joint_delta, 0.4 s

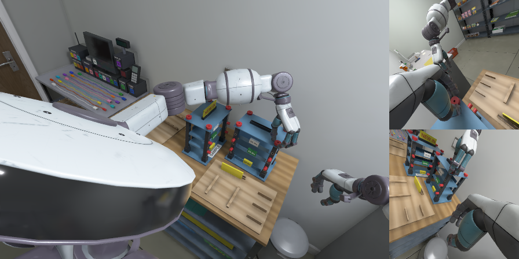R joints 119 59 -111 101 99 -40 -10, 732 -244 197, 1 0 -100, 67 74 1, 31, tips 22 32 153, 33 83 154, 9 83 154. L joints 100 23 -73 68 111 -82 -61, 788 -6 269, -1 0 -100, 25 97 0, 24, tips 22 -32 154, 34 -75 154, 9 -76 154. Torso joints 514. Base. Camera 68 -180 890, 54 51 -67, 72 -69 5

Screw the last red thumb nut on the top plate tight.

R499500499501499501501499t500500500i500500500m500500500 L510553467597437625723513t500504499i500490500m500492500 B500500500
